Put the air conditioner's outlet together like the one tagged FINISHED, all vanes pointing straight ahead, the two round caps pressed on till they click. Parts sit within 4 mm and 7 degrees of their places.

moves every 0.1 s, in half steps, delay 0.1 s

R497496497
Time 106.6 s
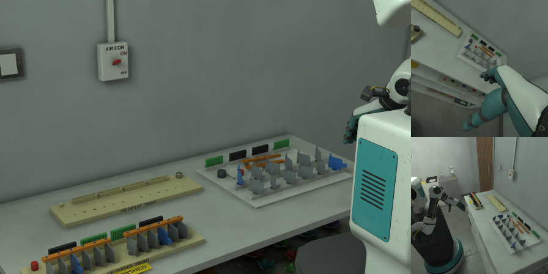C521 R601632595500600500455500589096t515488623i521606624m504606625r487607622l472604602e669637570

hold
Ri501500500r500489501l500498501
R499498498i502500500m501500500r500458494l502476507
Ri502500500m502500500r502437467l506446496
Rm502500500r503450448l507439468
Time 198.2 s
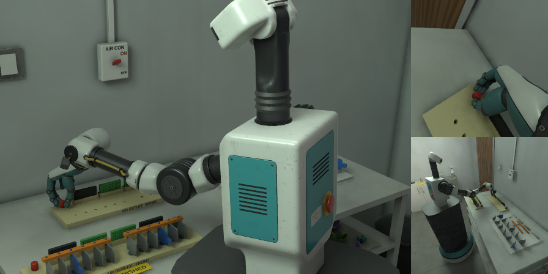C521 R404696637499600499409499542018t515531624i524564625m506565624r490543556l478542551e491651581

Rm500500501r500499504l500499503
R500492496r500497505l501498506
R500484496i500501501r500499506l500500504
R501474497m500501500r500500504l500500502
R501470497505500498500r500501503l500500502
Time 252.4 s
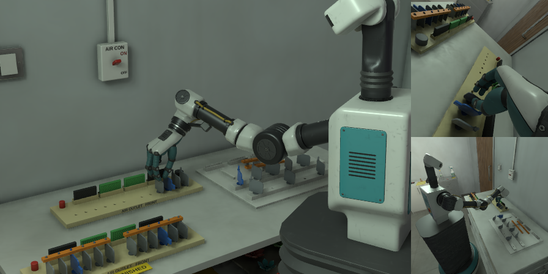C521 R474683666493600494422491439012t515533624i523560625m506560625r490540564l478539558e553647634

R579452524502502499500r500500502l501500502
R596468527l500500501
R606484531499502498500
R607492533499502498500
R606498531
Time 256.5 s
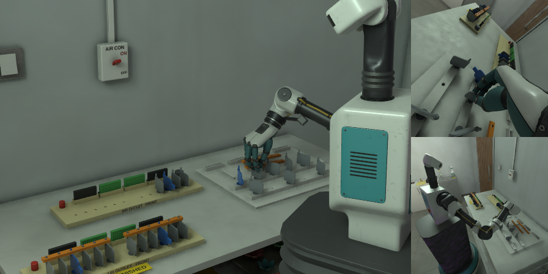C521 R547687691495600497419494442000t515541624i524554625m506554625r490540561l479540556e628653660

R500466496
R498454496r500501497l500501498
R491442495
R472434486
R451434478r499501499l500501498
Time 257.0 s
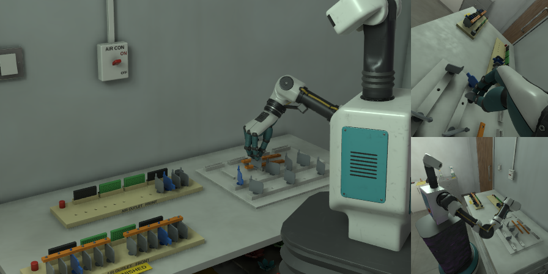C521 R544675690495600497419494442000t515541624i524554625m506554625r490541557l479541552e626649662

R425446470
R408464467
R402482463r500501499
R402492463
R401496461
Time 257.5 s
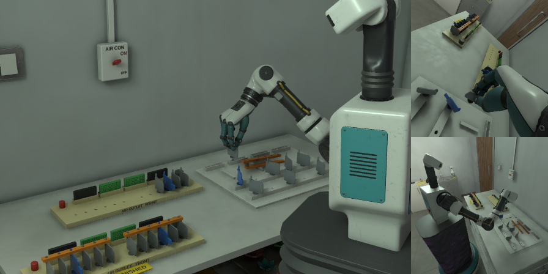C521 R521667682495600496419494442000t515541624i524554625m506554625r490542556l478542551e595658656

R402498463
R402500463
R401500461
R399498462
R400498464
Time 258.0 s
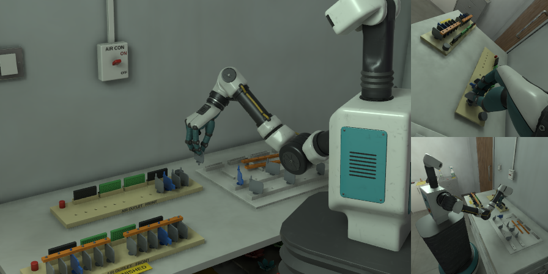C521 R498668673496600496419494442000t515541624i524554625m506554625r490543556l478542551e572657645

R399500462
R404502462
R412502465
R421506470
R437510478
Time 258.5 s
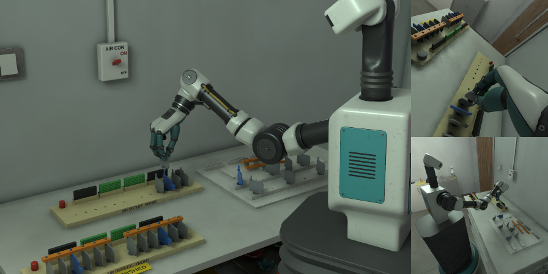C521 R471670663496600496419494442000t515541624i524554625m506554625r490543556l478542551e549643633

R455514483
R478510490
hold
hold
hold
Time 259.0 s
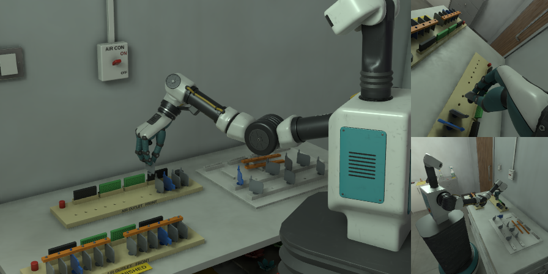C521 R465672661495600497419494442000t515541624i524554625m506554625r490543556l478542551e546639631

R501496497502500499500
R501500497
R501516497498504501500
R503540497497506503500
R504556498
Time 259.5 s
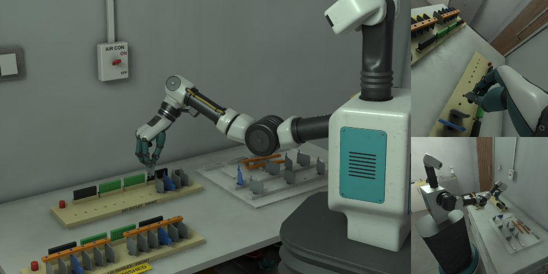C521 R465676661495600496417493444000t515541624i524554625m506554625r490543556l478542551e547641630

R503560497
R501548497
R501534497
R501522497
R503516497
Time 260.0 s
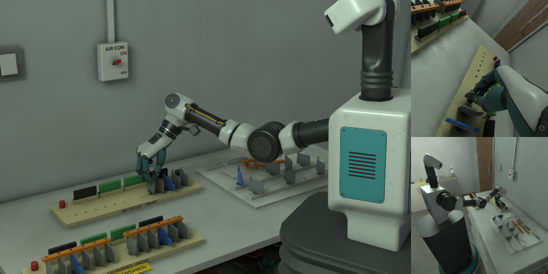C521 R465688661494600496417493444000t515541624i524554625m506554625r490543556l478542551e548643630

hold
R501498497
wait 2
Rt501507498i499496499m500497499
Rt500501500i500499500m500499500
Rt500498500i500502500m500502500
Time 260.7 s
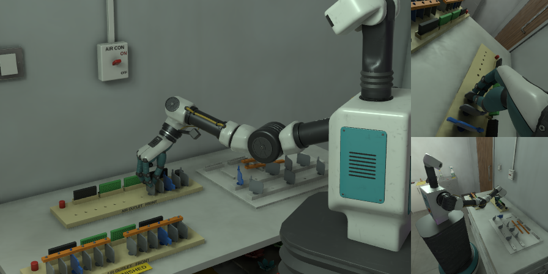C521 R465690661494600496417493444000t515540624i524554626m507555625r490543556l478542551e548644630

Rt500496500i500504500m500504500
Rt500495500i500507500m500506500r500499502l500499501
Rt500495500i500505500r500497503l500498505
Rm500502500r500498506l500499504
R503496497r500499504l501498504
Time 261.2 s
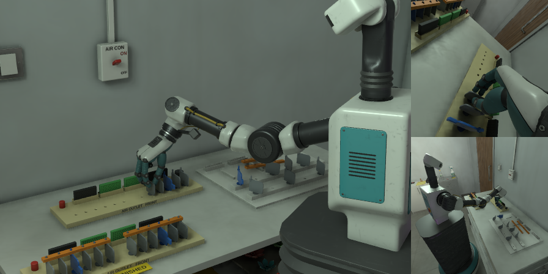C521 R465690661494600496417493444012t515534624i524561626m507561625r490540558l478540554e548644630

R504486498l501499504
R506466499r500500502l501499504
R518446505r500500502
R539438513500498500500r500500502
R564444526500496500500r500500502
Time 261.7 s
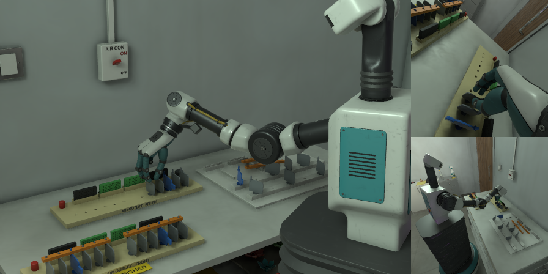C521 R467683662494600496417493444012t515533624i524561626m507561625r490540563l479539559e550646631

R584458536501494502500r500500502
R598476541503494501500r500500502
R602488542503492501500
R602496542503492501500
R601498544501490502500
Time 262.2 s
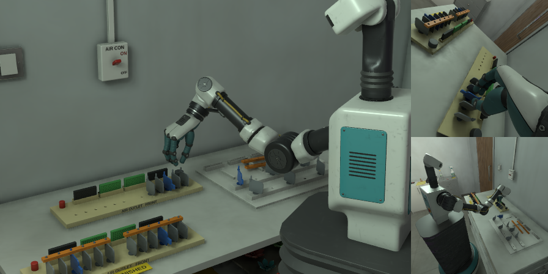C521 R487675672493600498420493440012t515533624i524561626m507561625r490540566l479539559e563655639

R601500544501490502500
R601498544503490501500
R601500544503490501500
R601498544503490501500
R603498543503490501500
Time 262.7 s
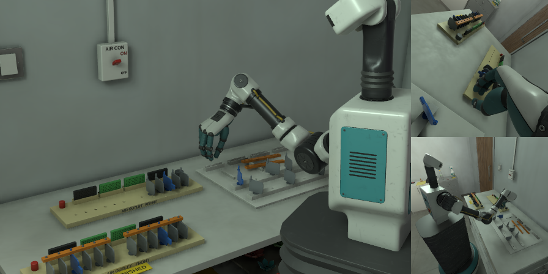C521 R516676685491600500426493433012t515533624i524561626m507561625r490540566l479539559e591658654

R601498544503490501500
R599498543503490503500
R601498544503490503500
R603498543503490503500
R600500542503490501500
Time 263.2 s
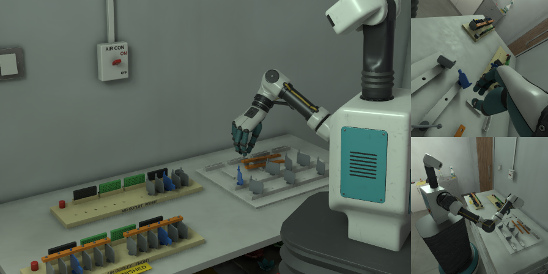C521 R542676698489599502433494426012t515533624i524561626m507561625r490540566l479539559e617649663

R601498544503490501500
R600498542501490502500
R603498543503492501500
R603500543503492501500
R598500541503492501500
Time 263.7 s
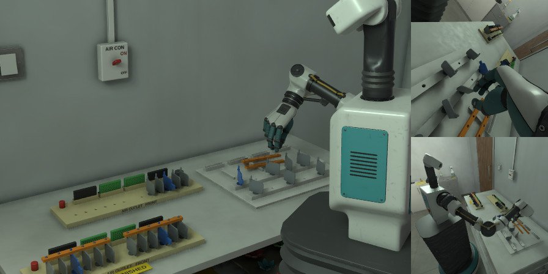C521 R566677709487599503439494421012t515533624i524561626m507561625r490540566l479539559e632639666

R590504538503494501500
R575508530503496501500
R557512520
R538510511499498498500
R514504502
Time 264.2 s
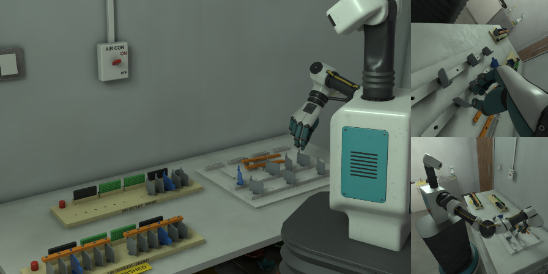C521 R588680720485599504443495418012t515533624i524561626m507561625r490540566l479539559e637632667

R503500497
R500496496502500499500
hold
hold
R500514496
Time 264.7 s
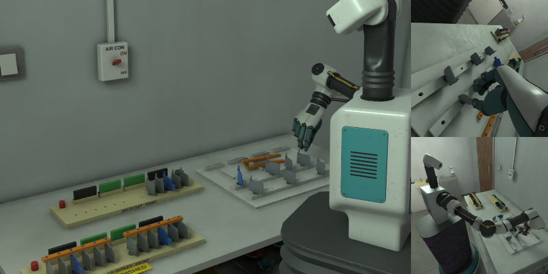C521 R589680720486599504443495418012t515533624i524561626m507561625r490540566l479539559e637632667

R498532496501498502500
R498536496
R498528496
R500514496
hold
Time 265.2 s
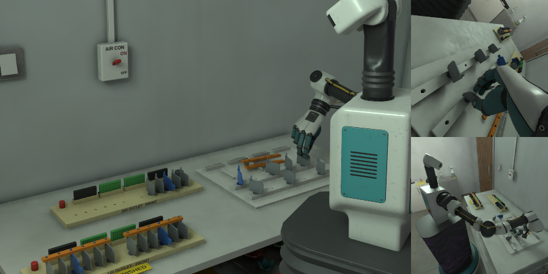C521 R588688720485599503444494417012t515533624i524561626m507561625r490540566l479539559e634636667

R502496495
hold
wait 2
Rt500505500i500494500m500495500
hold
Rt500505500i500494500m500495500
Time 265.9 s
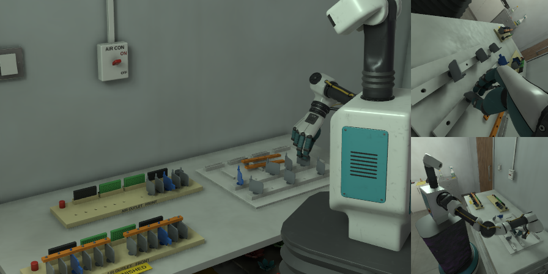C521 R588688720485599504444495417005t515537624i524557626m507557625r490540566l479539559e634636667

Rt500505500i500494500m500495500
Rt500505500m500495500
Rt500502499i499497499m500499500
Rt501509497i498495498m499497498r500501499l500501499
Rt502515494i498493496m499495496r500500497l501500497
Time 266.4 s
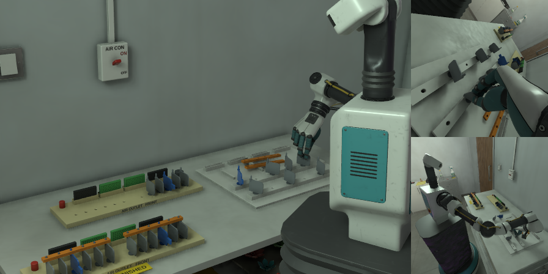C521 R588688720485599504444495417000t515538625i524553626m507554626r490540566l479539559e634636667

R500492496t502516494m499493496l501500497
R502484495t502517494i498491497m499492497r500500497l501500497
R502474495t502516494i498491497m499492497r500500497l500500497
R502468495r500500497
R500458496r500500497l500500498
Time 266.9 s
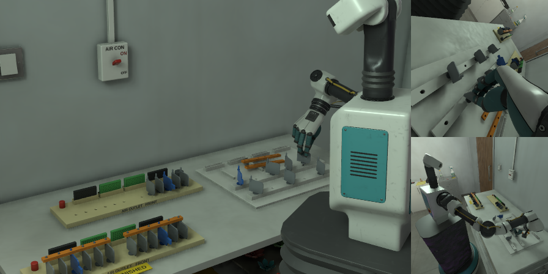C521 R588684720485599504444495417000t515540624i524552626m505554625r490540561l479539554e635634667

R498444495
R478434486r500501497l500501498
R455428474500502500500
R430438461500504500500
R411456453500506500500r499501499l500501499
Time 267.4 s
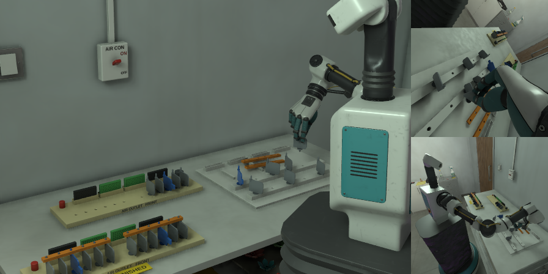C521 R580669716485599504443495418000t515540624i524552626m505554625r491541557l479540552e637629668

R399478447498508501500
R397490446499508503500
R397496448501508502500m500492496r500502499l500501499
R397498448500508500500
R397498448500508500500
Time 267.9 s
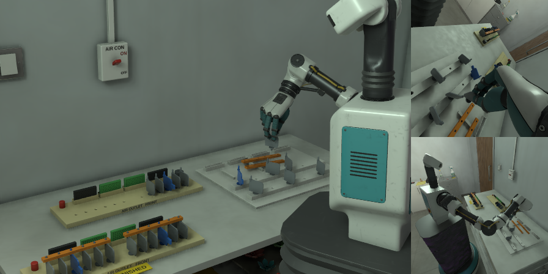C521 R556667704486599505438495422000t515540624i524552626m506554625r490542556l478542551e630638667

R397498448500508500500
R395498447501510502500
R395498447501510502500
R397498448500510500500
R399498447500510500500
